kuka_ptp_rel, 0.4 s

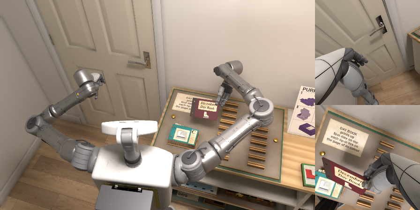R joints 85 70 -83 88 114 -88 57, 603 -341 224, -70 35 -63, 59 -22 -78, 0, tips 17 44 134, 26 58 135, 6 58 136, -11 56 129. L joints 39 68 -19 131 60 -94 55, 585 336 290, 0 0 -100, -100 0 0, 104, tips 9 10 133, 25 -112 135, 7 -113 135, -11 -113 131. Torso joints 715. Base. Camera -467 -243 1523, 61 14 -78, 15 -99 -6

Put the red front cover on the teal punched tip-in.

R: PTP_REL {A1 0.83, A2 -4.81, A3 -1.96, A4 -0.51, A5 11.33, A6 -8.47, A7 7.51}
